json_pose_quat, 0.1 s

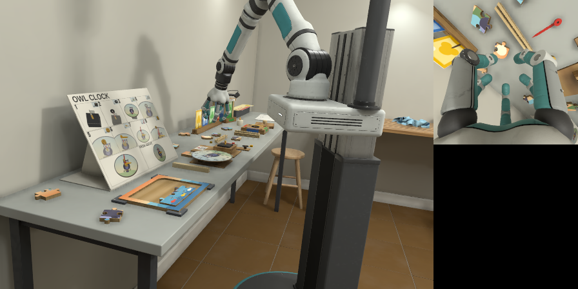R 347 -512 123, 16 -27 -95, 52 84 -15, 58, tips 0 -37 147, 35 -12 147, 22 30 147, -22 30 147, -35 -11 147. Base. Camera 403 1184 388, -5 -97 -23, -100 3 6
{"arm": {"position": [0.347, -0.512, 0.123], "rotation": [0.113, 0.259, 0.953, -0.112], "gripper": 0.058, "thumb": [0.000, -0.037, 0.147], "index": [0.035, -0.012, 0.147], "middle": [0.022, 0.030, 0.147], "ring": [-0.022, 0.030, 0.147], "little": [-0.035, -0.011, 0.147]}, "base": [0.000, 0.000, 0.000]}

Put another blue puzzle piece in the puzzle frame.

{"arm": {"position": [0.339, -0.565, 0.120], "rotation": [0.076, 0.215, 0.969, -0.094], "ring": [-0.021, 0.030, 0.147]}}
